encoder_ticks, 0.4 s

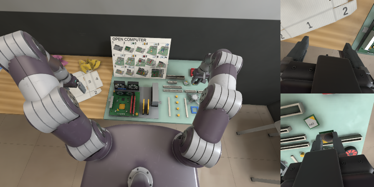R joints 22 57 21 57 0 45 -22, 536 -375 62, 0 1 -100, 1 -100 -1, 30. L joints 38 23 30 94 0 32 -38, 369 425 152, 1 0 -100, 0 -100 0, 94. Torso joints 805. Base. Camera 9 3 807, 48 3 -88, 5 -100 0
2294,2701,2288,2697,2052,2555,1796,30,2475,2312,2388,3121,2050,2414,1619,94,805,0,0,2048

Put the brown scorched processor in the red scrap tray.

2293,2714,2281,2685,2052,2564,1797,0,2471,2318,2386,3115,2048,2417,1626,94,805,9,-3,2047
